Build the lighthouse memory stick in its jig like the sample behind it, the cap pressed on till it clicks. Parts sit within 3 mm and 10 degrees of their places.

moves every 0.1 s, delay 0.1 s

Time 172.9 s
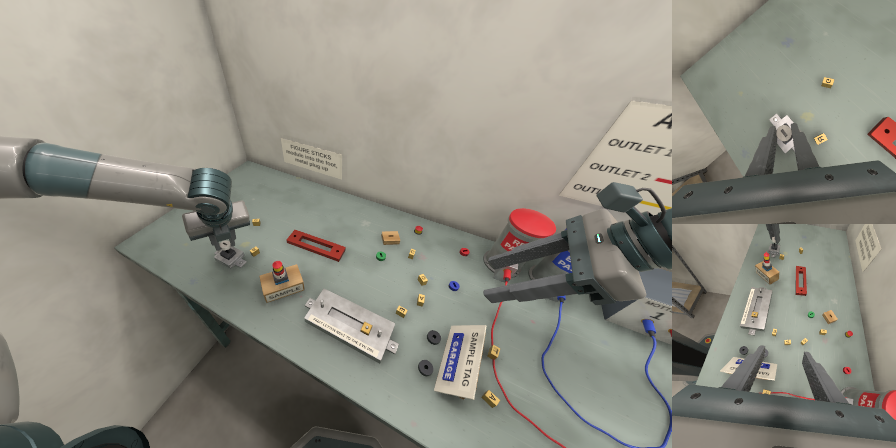C545 R571599317450582528548500588069e662582249 L424634367474591531587508548026e367542319 E508544

hold
hold
hold
hold
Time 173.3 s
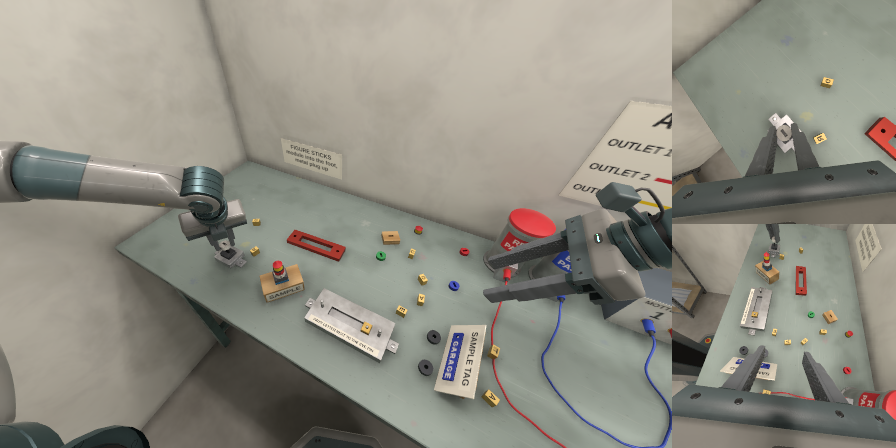C545 R571599317450582528548500588069e662582250 L424634368477592531587505548026e364543317 E508544

hold
L499501498
L499497498499501498500
L499495498499500492500
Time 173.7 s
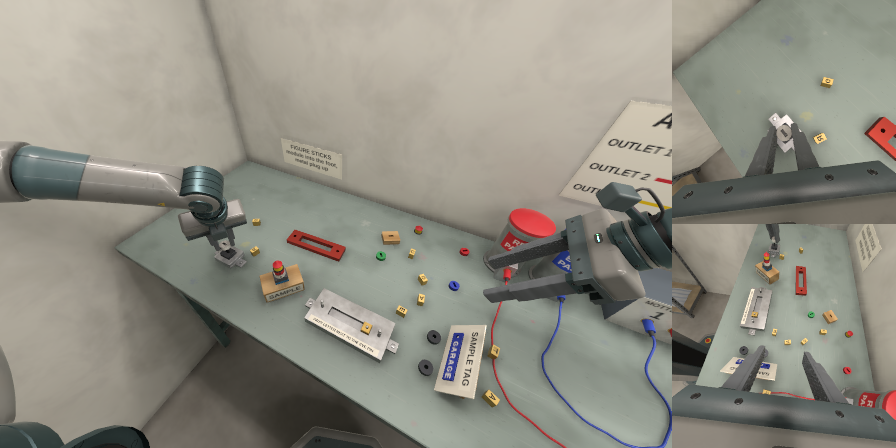C545 R571599317450582528548500588069e662582250 L424634367478592531587505548026e364543317 E508544

L499495498500500486500
L497496498501500482500
L497498498502500482500
L497501499501500487500
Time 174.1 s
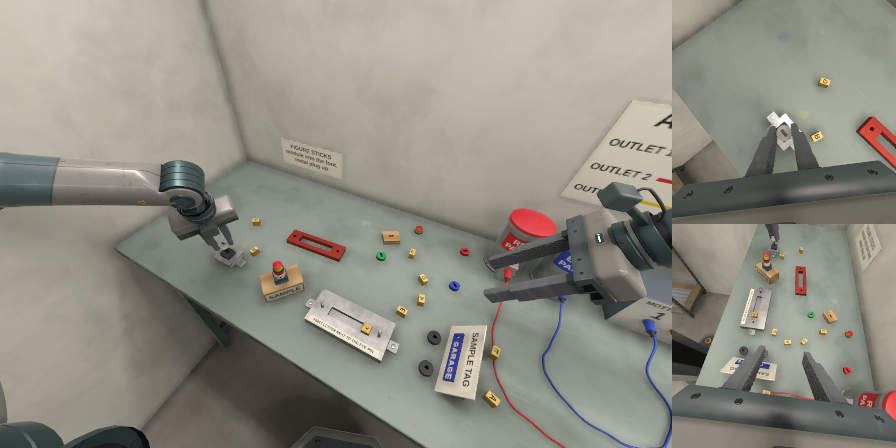C545 R571599316450582528548500588069e662582249 L423633367491595531587493548026e358544309 E508544

L499502500501500492500
L501503500500500496500
L501503499499500498500
L501503499499500501500
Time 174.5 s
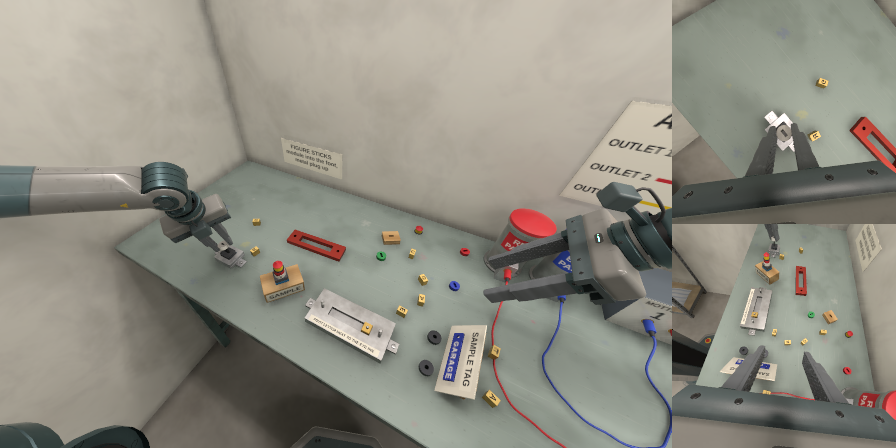C545 R571599317450582527548500588069e662582249 L423633367500595531586484548026e353547302 E508544

L501502499500500505500
L501503499500500510500e516493522
L501503499500500512500
L501502500500500510500
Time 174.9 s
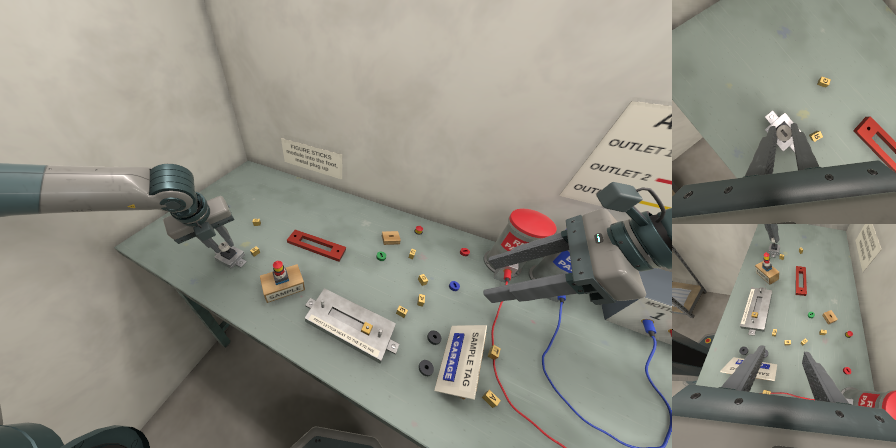C545 R571599317450582528548500588069e662582249 L424635367495595531587489548026e355546305 E508544

hold
hold
hold
hold
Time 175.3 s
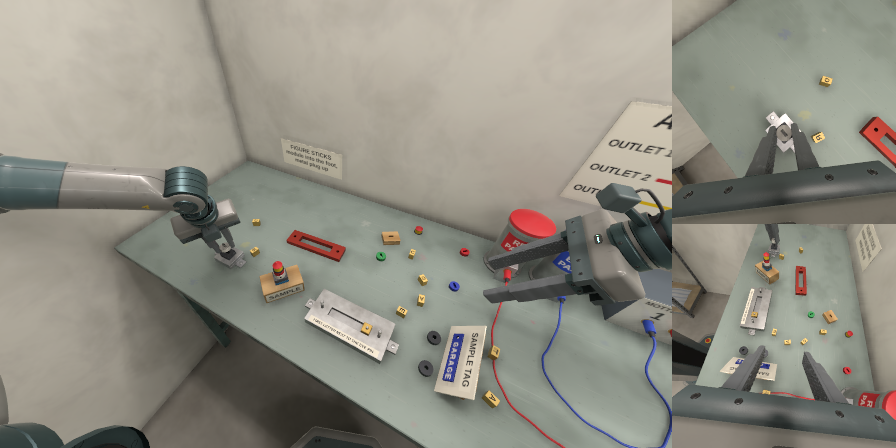C545 R571599317450582527548500588069e662582249 L423636367488594531587495548026e359545310 E508544

L500499499
hold
hold
L501499498
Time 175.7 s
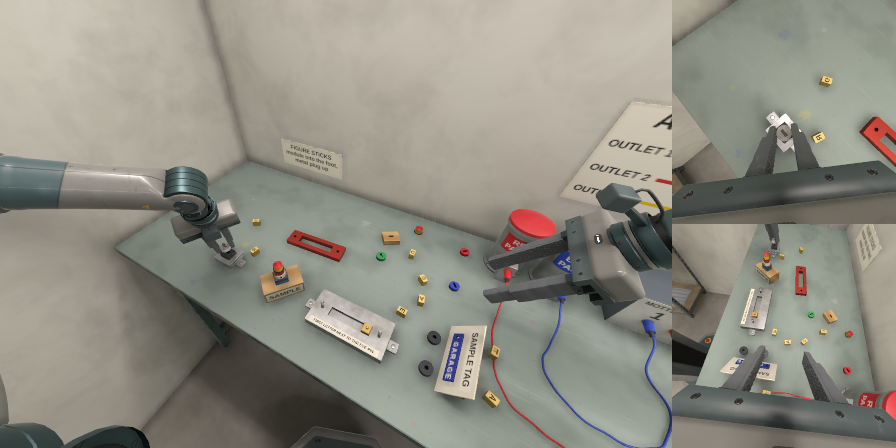C545 R571599317450582528548500588069e662582249 L424636367488594531587495548026e359545310 E508544

hold
hold
L500500499
hold
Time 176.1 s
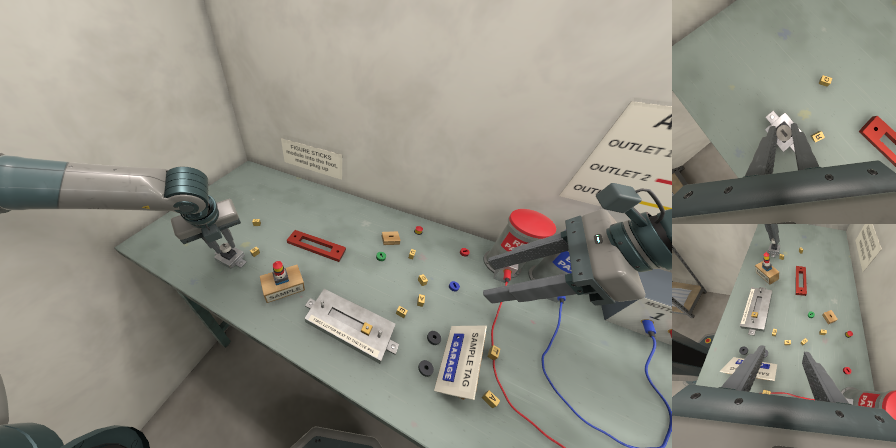C545 R571599317450582528548500588069e662582249 L424635367488594531587495548026e359545310 E508544

hold
hold
L500502499500500503500
L501505499500500505500
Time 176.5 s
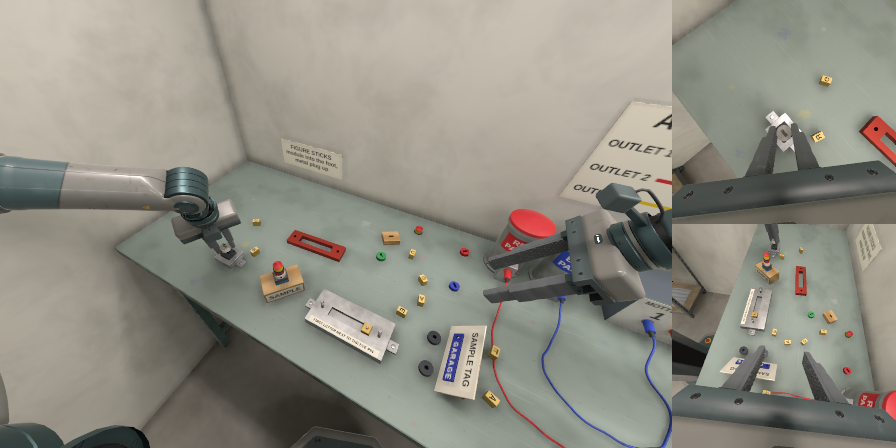C545 R571599317450582528548500588069e662582249 L424636367488594531587495548026e359545310 E508544

L501508499500500505500
L501509499
L500507499
L500505499500500501520
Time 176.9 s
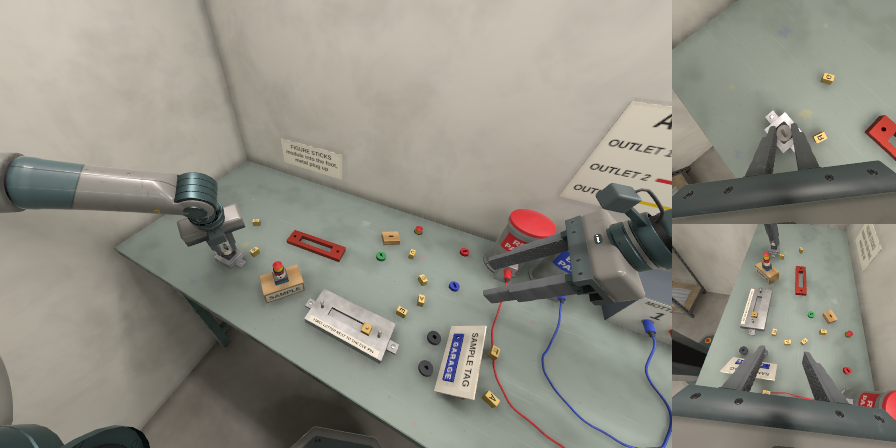C545 R571599317450582527548500588069e662582249 L424638367484594530588500548026e362546314 E508544

L500502499
hold
hold
L500497499
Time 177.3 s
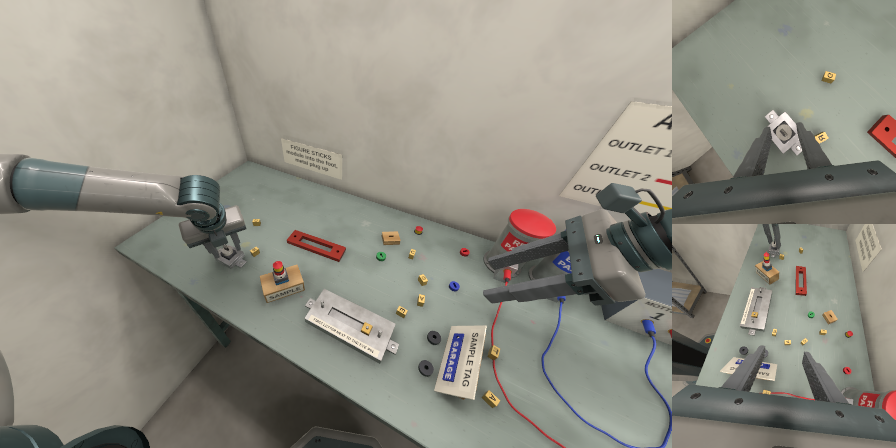C545 R571599317450582528548500588069e662582249 L424639367483594530588500548046e362546314 E508544

L500484499500502500500
L504471499500504500497e498485496
L523466500501510499500e508481505
L545470501500516500500e522479520
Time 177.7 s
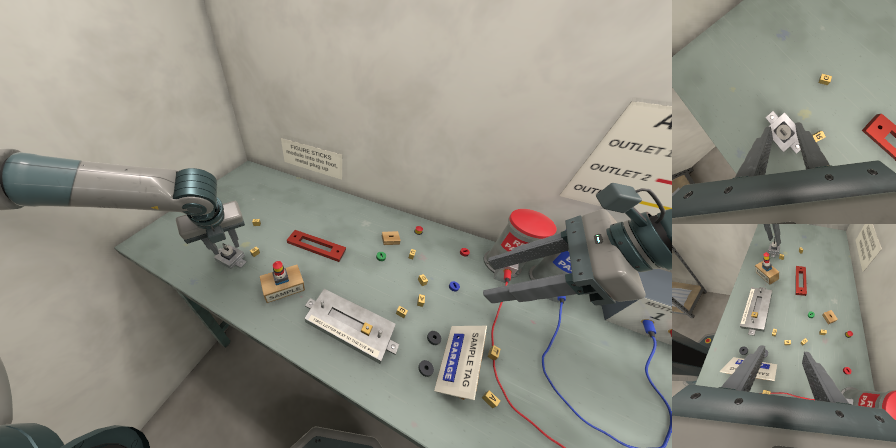C545 R571599316450582528548500588069e662582249 L425634367484594531589500546043e362544314 E508544

L563478502500521500500e535483532
L573485503500523500500e543486538
L576491502500523500500e548490539
L577494502500523500500e550491538
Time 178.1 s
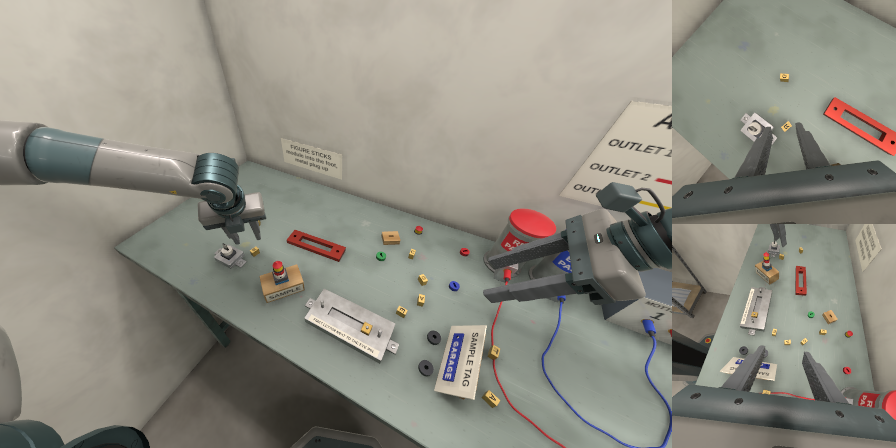C545 R571599317450582527548500588069e662582249 L444627368491594534597500525043e370538321 E508544

L577495501500524500500e553494536
L577496501501524499500e555495533
L577497501501524499500e554497530
L577499501501524499500e556499528
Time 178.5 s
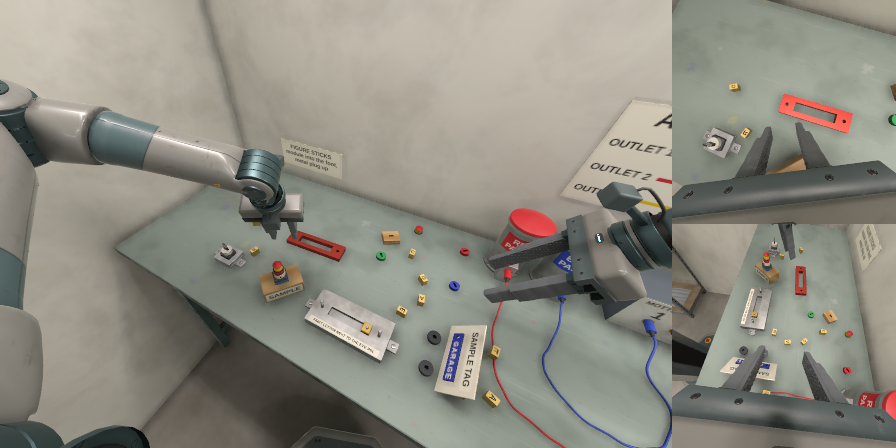C545 R571599316450582528548500588069e662582249 L469626369500594535600501499043e387535333 E508544

L577499501500524499500e556500525
L577499501500524499500e557501522
L577500501500524499500e557501519
L577500500500524499500
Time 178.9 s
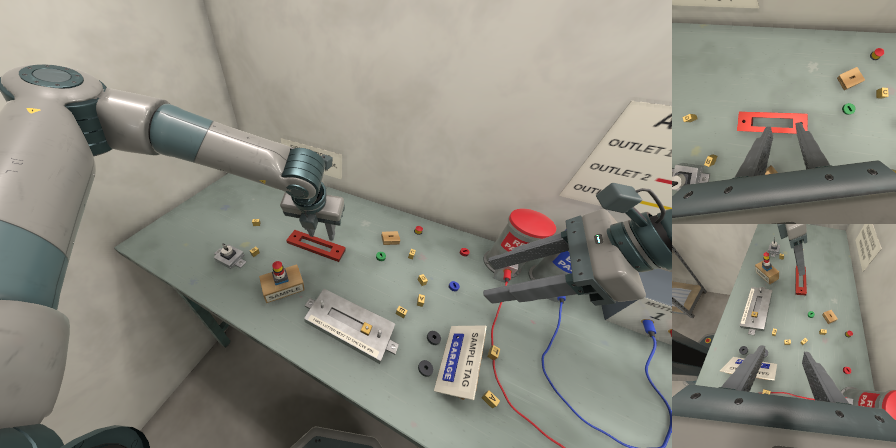C545 R571599316450582528548500588069e662582249 L495626369509594534596501472043e406535342 E508544

L577500500501524499500
L576501500501523499500
L576502500501523499500e558509510
L576502500501523499500e559508507
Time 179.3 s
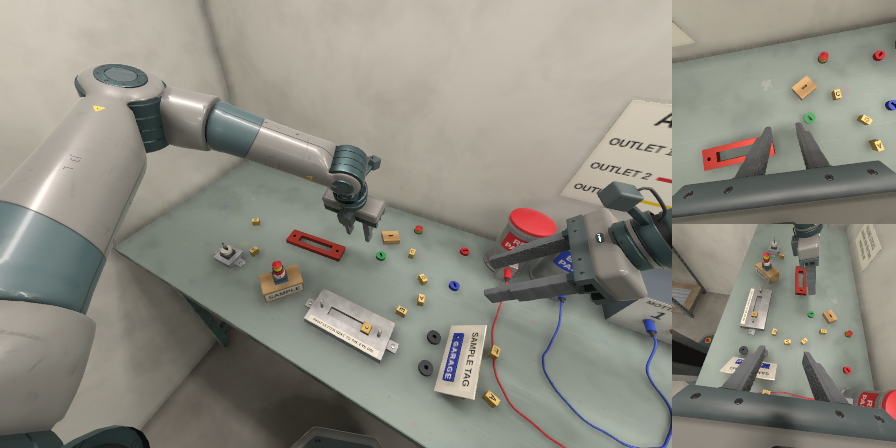C545 R570599316450582528548500588069e662582249 L520626370518594530585501448043e424536347 E508544

L576503500500524499500
L576503500500524499500
L576503500500524499500
L575504499501524499500
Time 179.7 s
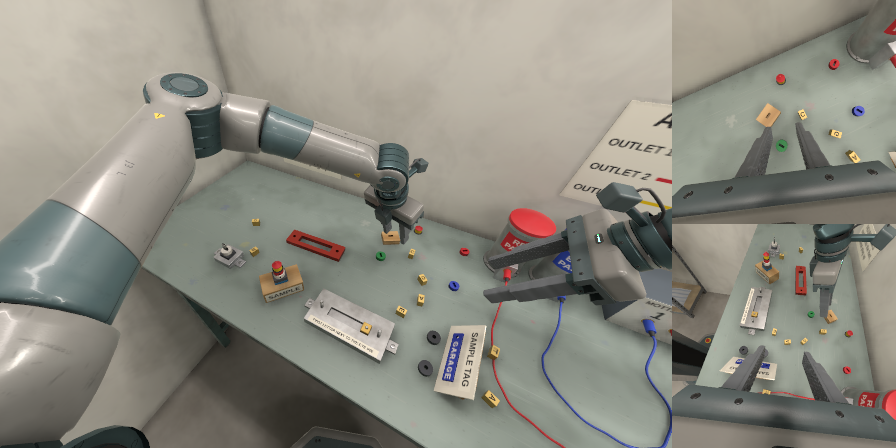C545 R570599316450582528548500588069e661582249 L545628370525594524568500427043e444539349 E508544

L575506499501524499500
L575507499501524498500
L575508500501523498500
L573510500501523498500
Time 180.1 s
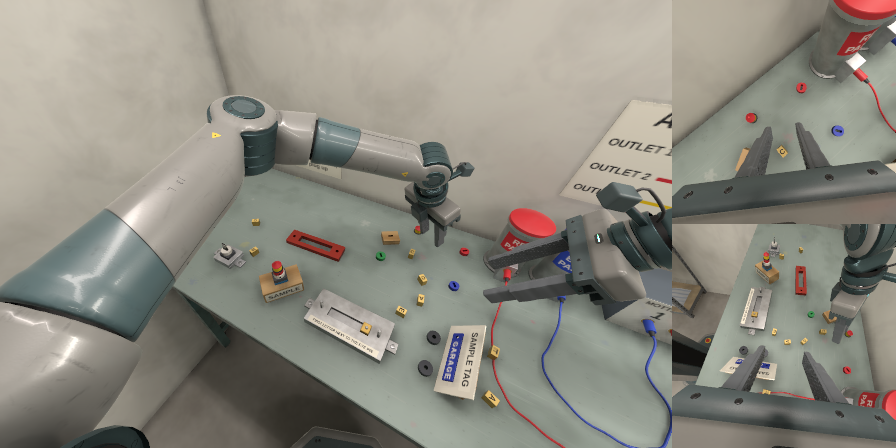C545 R570599316450582528548500588069e661582249 L570630370531594516546500411043e463546348 E508544

L567512500501522499500
L558514499501519499500
L541517499501515499500
L523518499501510499500
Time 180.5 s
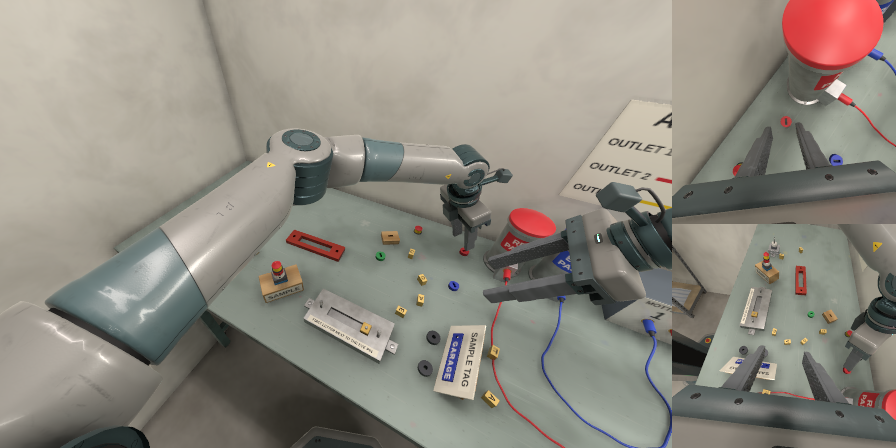C545 R570599316450582528548500588069e661582249 L591634370535593508524500403043e484556341 E508544

L509514499
hold
hold
hold
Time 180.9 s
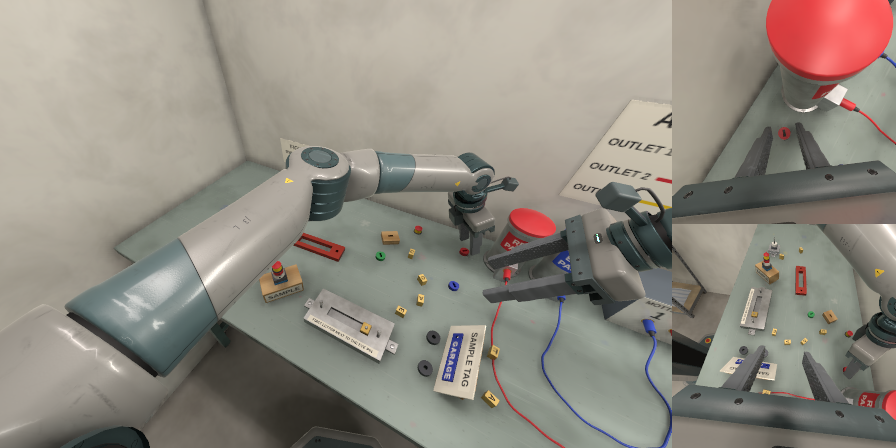C545 R570599316450582528548500588069e661582250 L596639370536593506517500402043e492562337 E508544

L499499499500500500500
hold
hold
hold
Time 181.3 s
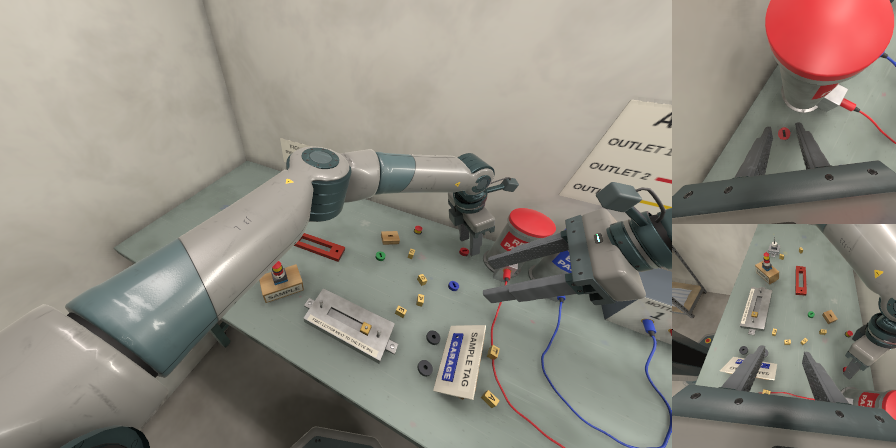C545 R570599316450582528548500588069e661582249 L596639370536593506517500402043e492562337 E508544

L498506500
L497514500
L497518500
L498516500
L498511499
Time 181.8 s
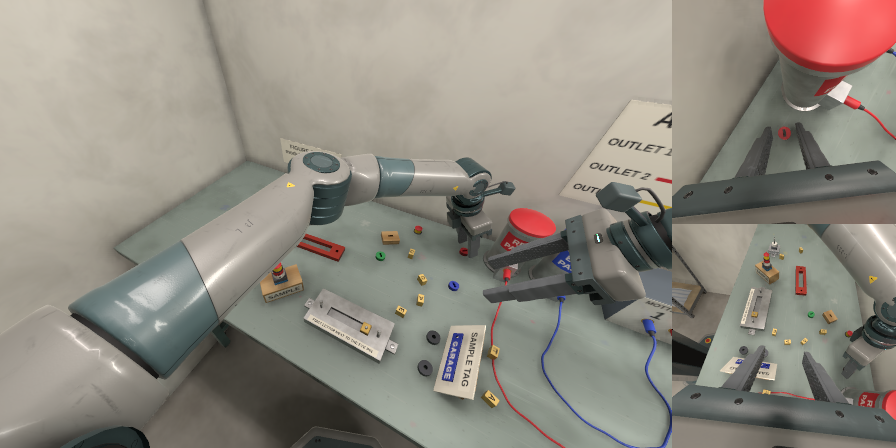C545 R570599316450582528548500588069e661582249 L595642371536593506517500401043e492564337 E508544

L499507499
hold
hold
hold
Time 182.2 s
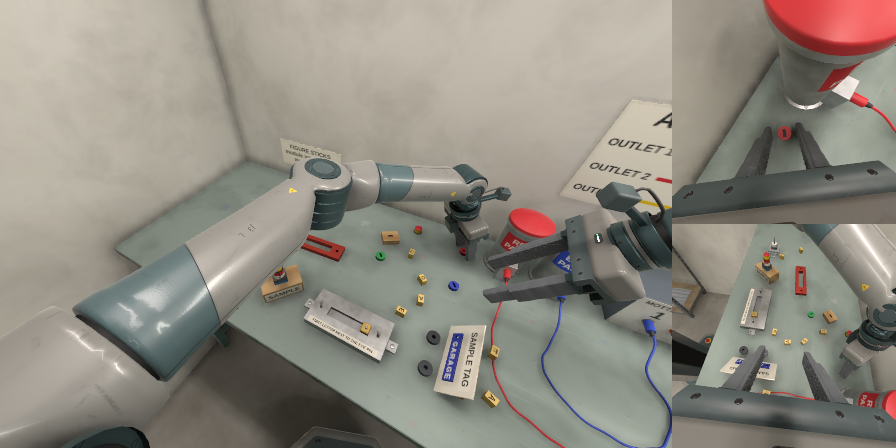C545 R570599316450582528548500588069e661582249 L595646371536593506517500401043e492566336 E508544

L498499499500500500460
L498499499500500500460
L498499499500500500461
hold
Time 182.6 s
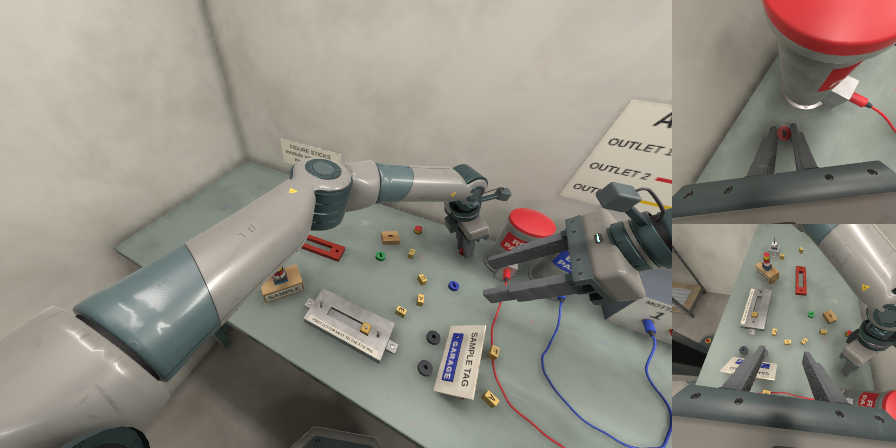C545 R570599316450582528548500588069e661582250 L595646371536593506517500401023e492566337 E508544

L499496499
L499491499
L499482499
L499473499
L499473499
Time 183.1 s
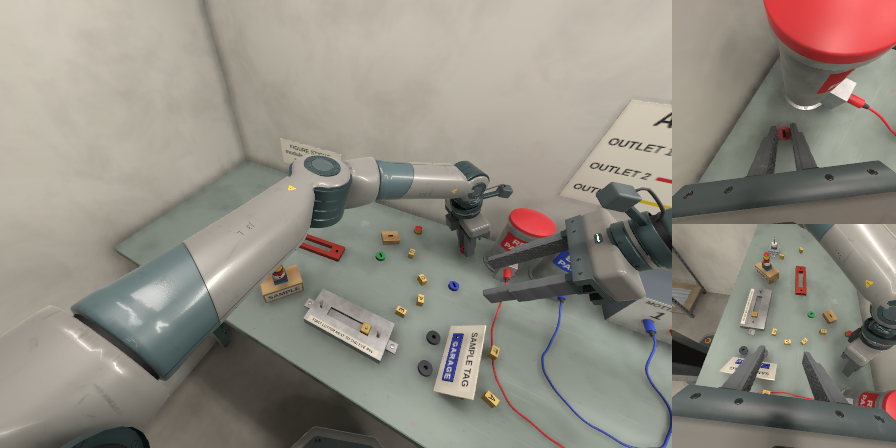C545 R570599316450582528548500588069e661582249 L595643371536593506517500402023e492565337 E508544

L499481498
hold
hold
hold
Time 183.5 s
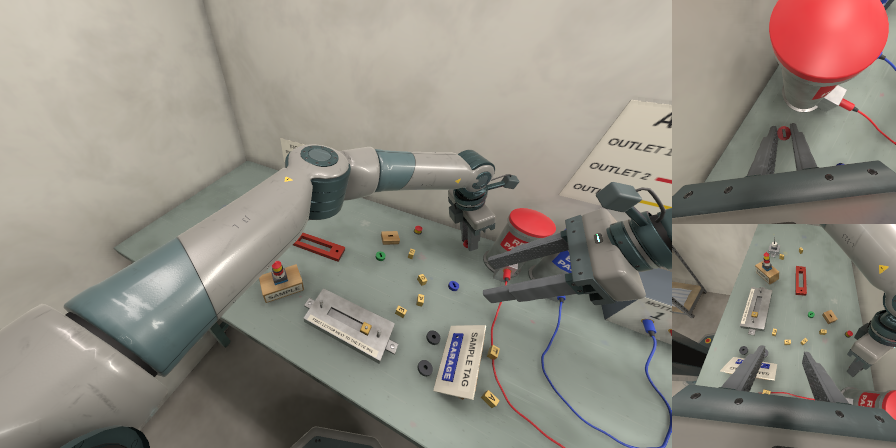C545 R570599316450582528548500588069e661582249 L595637371536593506517500401023e492561338 E508544

hold
hold
L498498499
L497498499
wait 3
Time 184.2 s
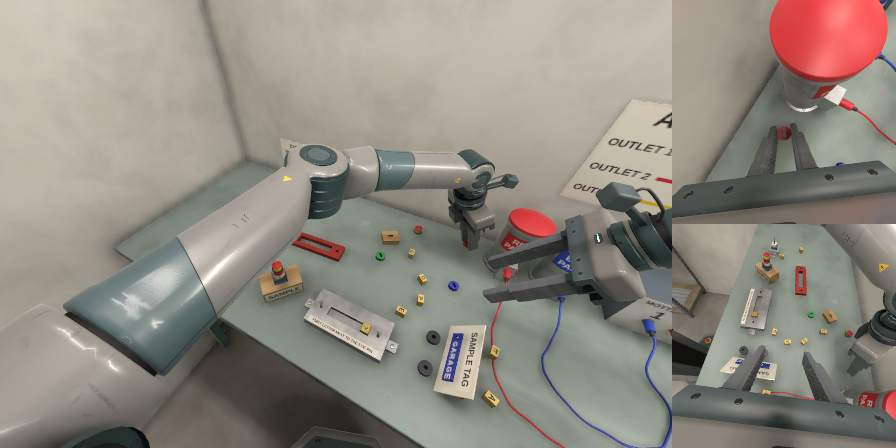C545 R570599316450582528548500588069e661582249 L595637371536593506517500401023e491561338 E508544

hold
L488491499500495500500
L476483499499490500500
L460479500498483500500e460474519
L449480498497479499500e451470520
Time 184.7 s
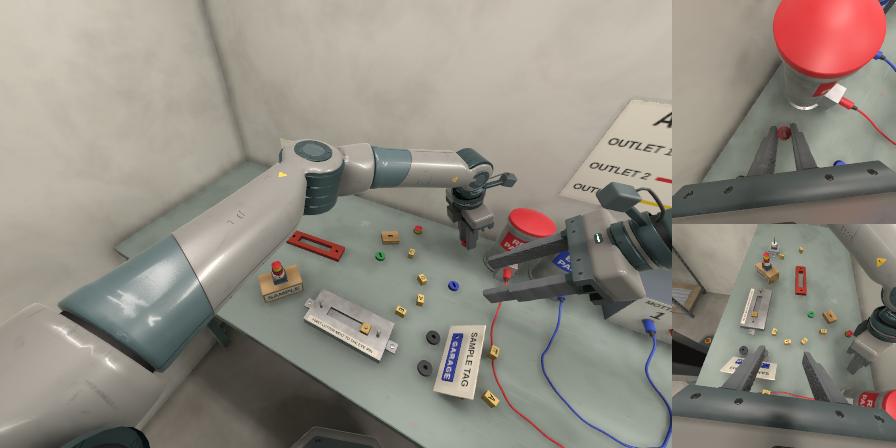C545 R570599316450582528548500588069e661582249 L592635371535593508522500402023e487559340 E508544

L442484498497477500500e448470518
L440487497497476500500
L439488498496476500500
L439490497496476500500
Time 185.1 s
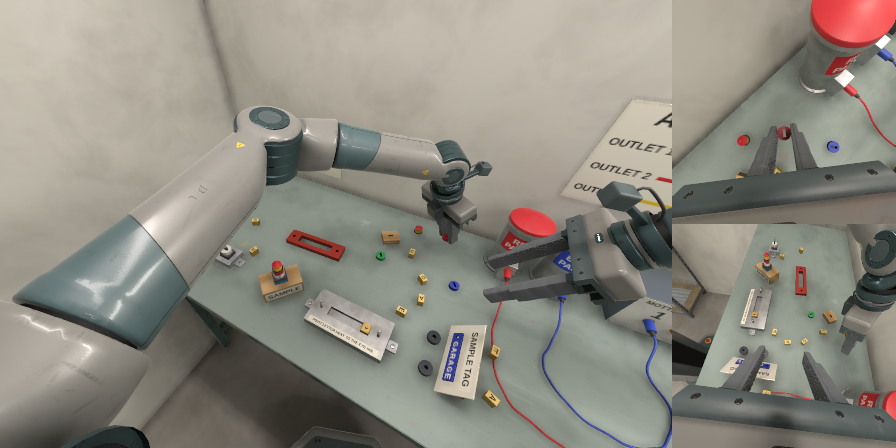C545 R570599316450582528548500588069e661582249 L576629371534593514545498410023e471548346 E508544

L438491498497476499500
L438492498497476499500
L438492498497475499500
L438493498497475499500
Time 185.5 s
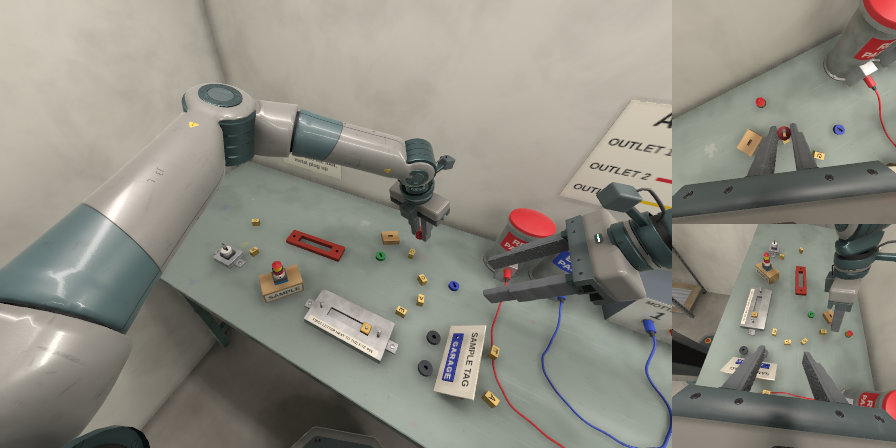C545 R570599316450582528548500588069e661582249 L556627370530593520567494426023e453541349 E508544

L438493497497475499500
L438493497497476499500e454487497
L438494497498476499500
L437494498498476499500
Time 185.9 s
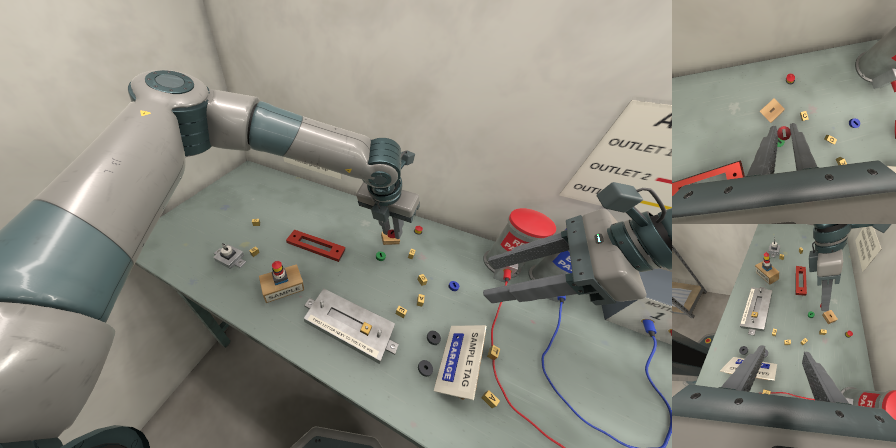C545 R570599316450582528548500588069e661582249 L536625370526593525585491448023e437537349 E508544

L438495498498475498500
L438495498498475498500
L438495497498475498500e454496490
L437495497498475498500e455496488
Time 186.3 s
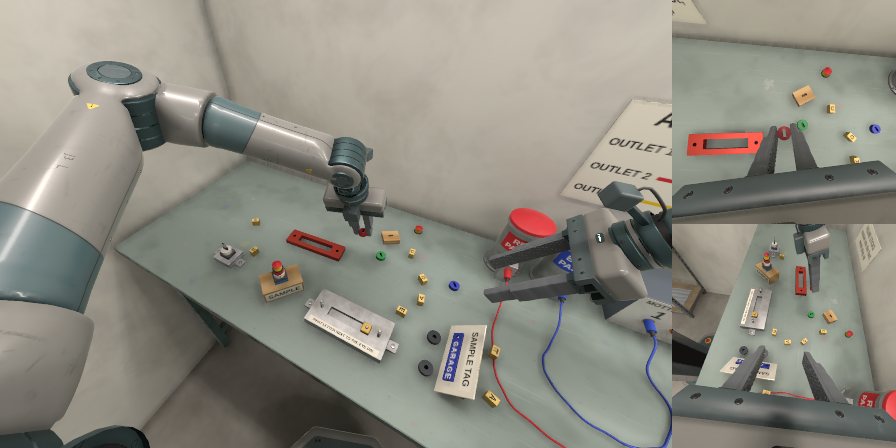C545 R570599316450582528548500588069e661582249 L517623369520594529595488473023e421535346 E508544

L437495497499476498500e455497486
L437497497499476498500e454500484
L438497497499476498500e454500482
L438497498499475498500e455501481
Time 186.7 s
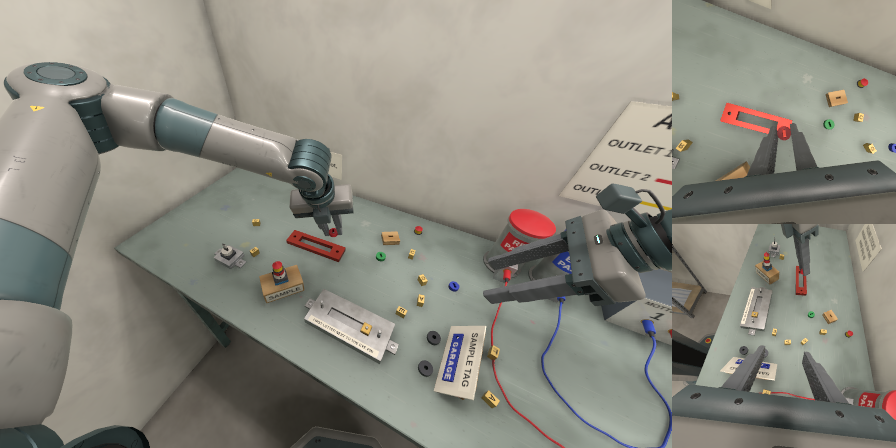C545 R570599316450582527548500588069e662582249 L497622369514593532599485500023e406534342 E508544

L438497497499475498500e455502479
L437498497500475498500e454504477
L437498497500476497500e455505474
L437498497500476497500e456504472
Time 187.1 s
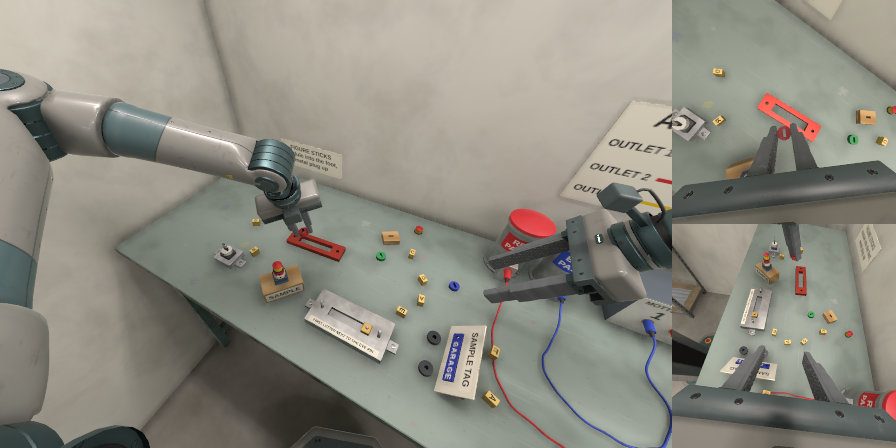C545 R571599316450582528548500588069e662582249 L477621368508593535594482528023e390534335 E508544

L437499497500476497500
L438499496500475498500
L437501496501475498500
L438501497501475498500e462510468
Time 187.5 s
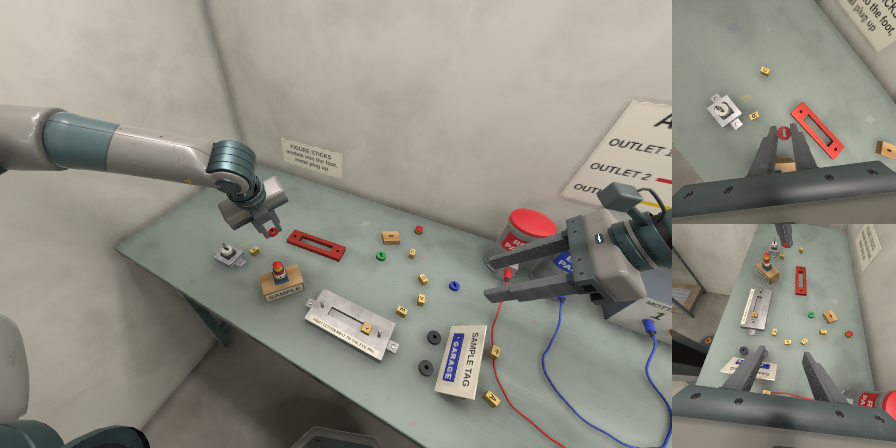C545 R571599316450582528548500588069e662582249 L457621368501593536583479552023e375536325 E508544

L438503497501476498500e465508467
L439504497501476498500
L441507496501477499500
L447510496502478499500
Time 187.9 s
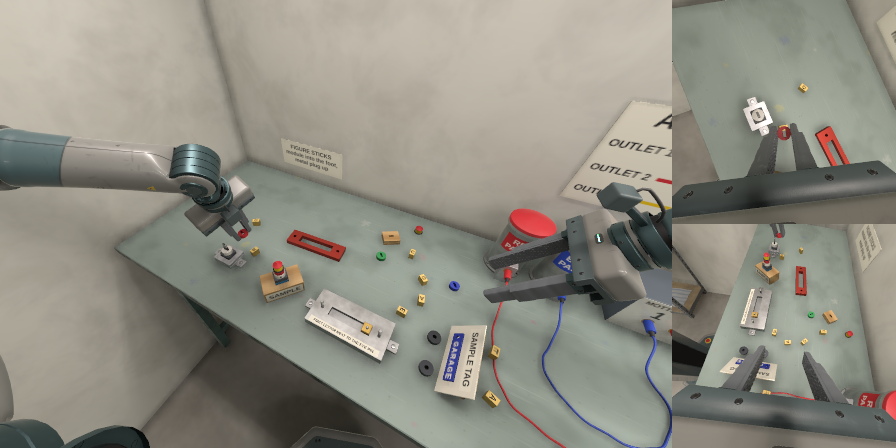C545 R571599317450582528548500588069e662582249 L437622367494593536565476572023e363539314 E508544

L463515497501483499500
L480518498501488500500
L492514499
hold
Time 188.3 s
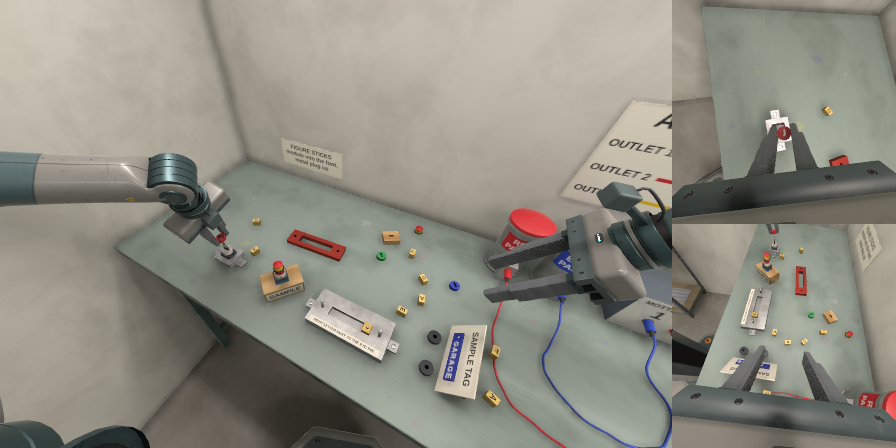C545 R571599317450582528548500588069e662582249 L423626366488593535548474584023e357544307 E508544

hold
hold
hold
hold
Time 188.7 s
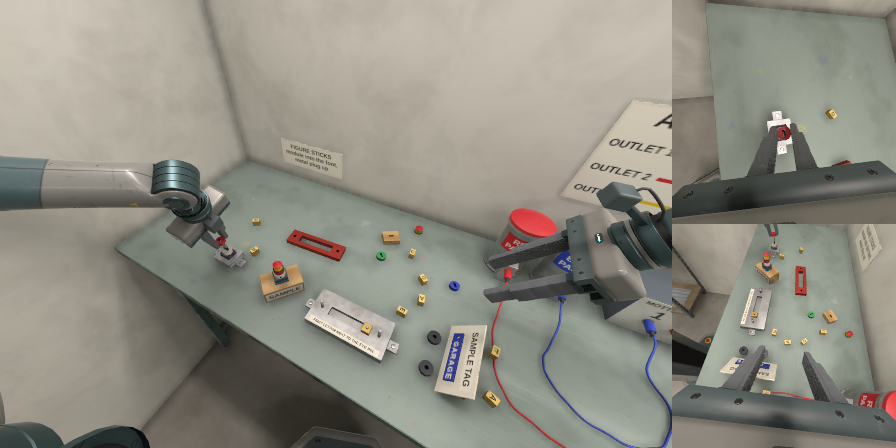C545 R571599317450582528548500588069e662582249 L422628366486593535546474585023e357545307 E508544

hold
L501500500
L502500499
hold
hold
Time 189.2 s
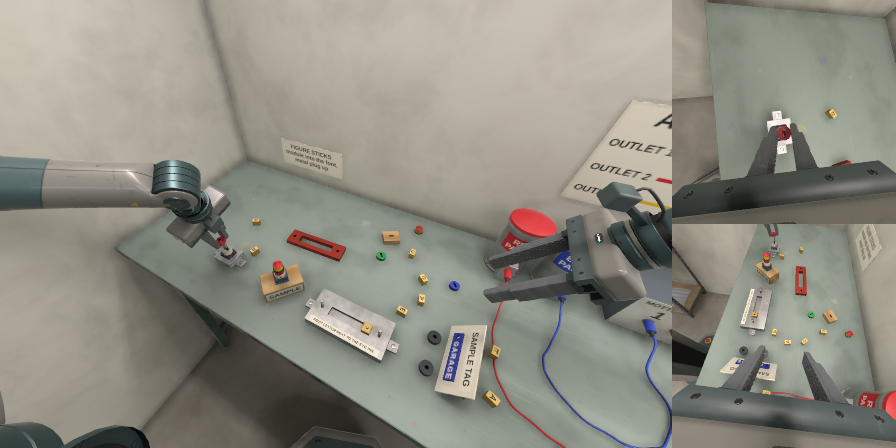C545 R571599317450582528548500588069e662582249 L423629366486593535546474585023e357545308 E508544

L500499499
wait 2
L499501499500499499500
L499503498
L500504498
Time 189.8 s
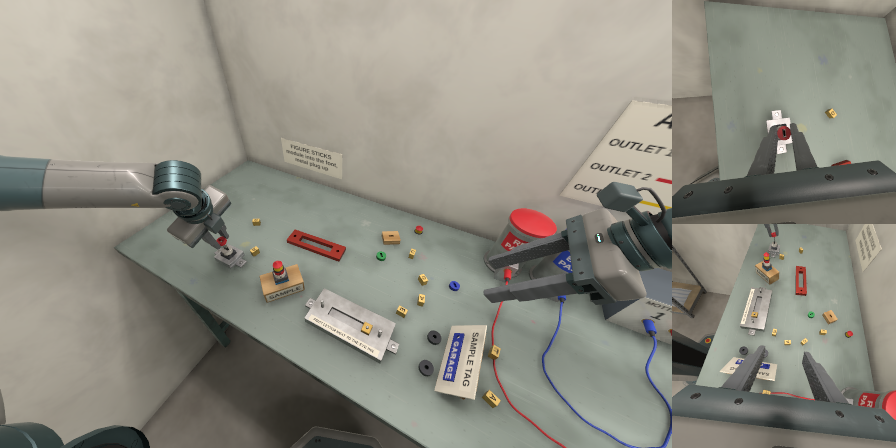C545 R571599317450582528548500588069e662582249 L423629366487593535546474585023e357545308 E508544

L500503499500499500500
L501502500e504496505
L501501501e504497505
L502500502
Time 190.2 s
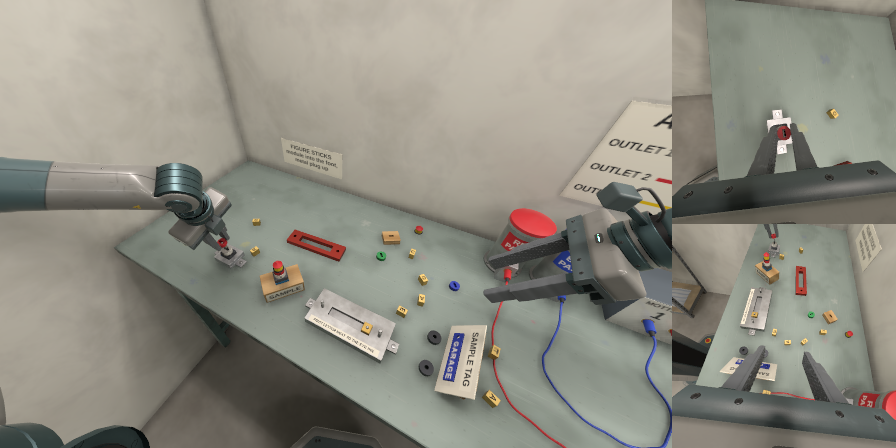C545 R571599317450582528548500588069e662582249 L423630366487593535545474585023e357545308 E508544

hold
L501501501497500502500
L500501500493501504500
L500502499489501504500
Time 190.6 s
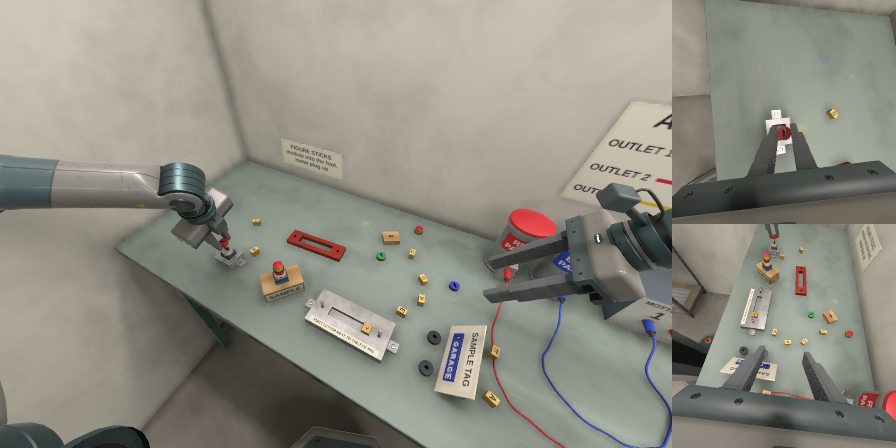C545 R571599317450582528548500588069e662582249 L423631367486593534545476586023e358545309 E508544

L499502498487501503500
L499501498490501502500
hold
L499499499498500500500
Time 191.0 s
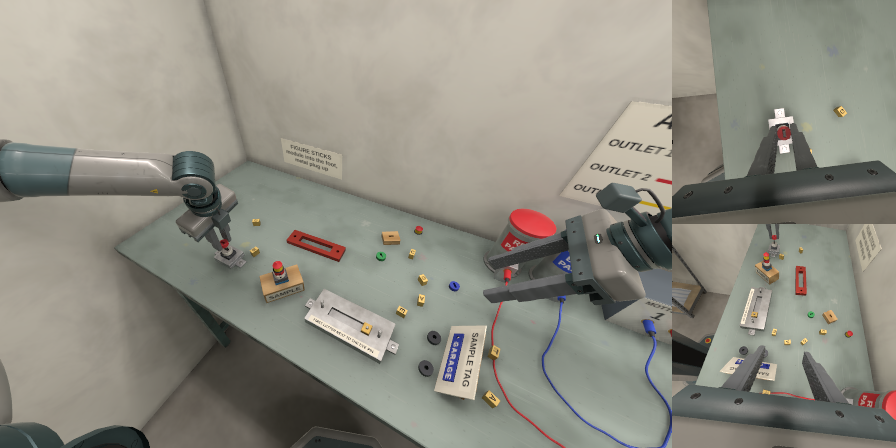C545 R571599317450582528548500588069e662582249 L423632367483596522547489588023e362543313 E508544

L500499499
hold
hold
L499501499499500499500
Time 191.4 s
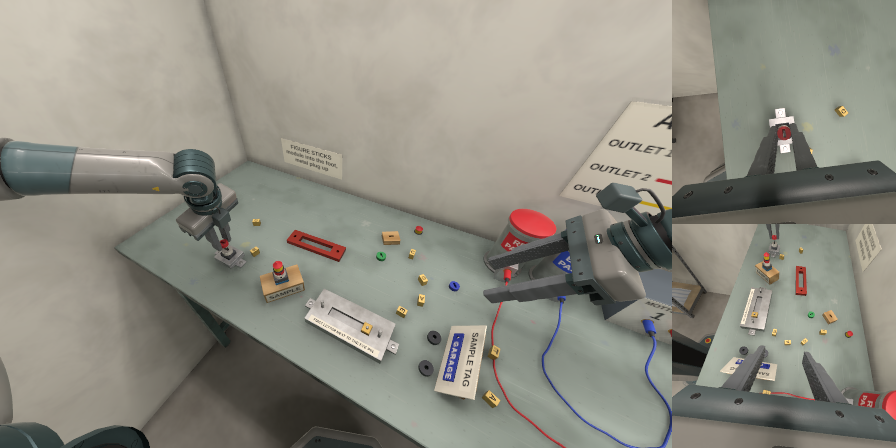C545 R571599317450582528548500588069e662582249 L423632367483596521547489588023e362543314 E508544

L498503499498500498500
L498504498
L499504498
L500503498499500499500
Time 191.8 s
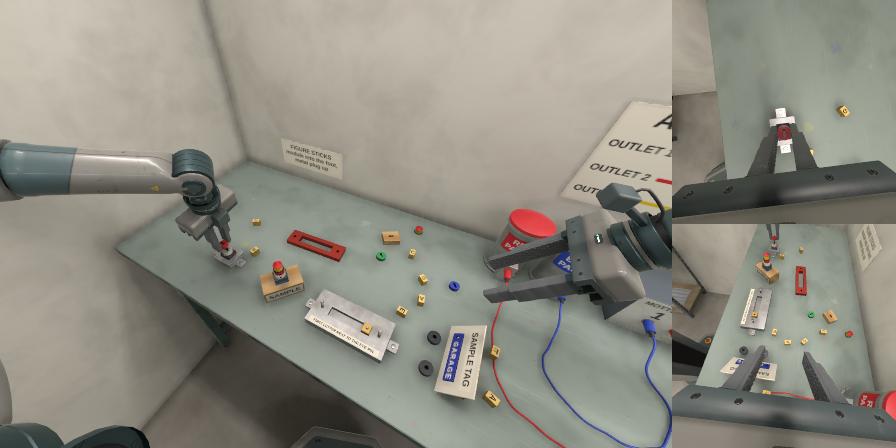C545 R571599317450582528548500588069e662582249 L423633367484597519547490588023e362544313 E508544

L501503499498500498500
L501503499499500501500
L501503499500500505500
L501503500500500510500e521495521
